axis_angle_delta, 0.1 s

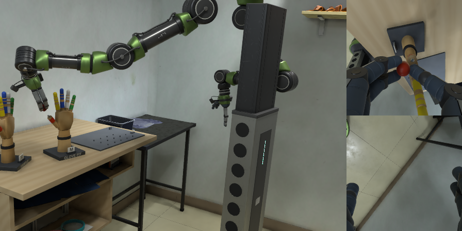R 209 -268 134, 33 -37 -87, 76 -43 48, 126, tips 0 -75 146, 12 74 147, -12 74 147. L 541 652 240, 0 -38 -93, 95 -30 12, 9, tips 0 14 145, 12 -12 147, -12 -11 146. Base. Camera -730 1457 552, 58 -79 -22, -79 -60 7

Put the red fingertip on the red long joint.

right position: 0.0 0.0 0.0; rotation: 0.81 0.27 -0.52 0.1; index: 0.0 0.0 0.0; middle: 0.0 0.0 0.0
left position: 1.7 -1.0 -1.8; rotation: 0.02 0.20 0.98 1.5; gripper: 0.0; thumb: 0.0 -1.2 -0.5; index: 0.0 1.0 -0.4; middle: 0.0 1.0 -0.4
base: 0.0 0.0 0.0
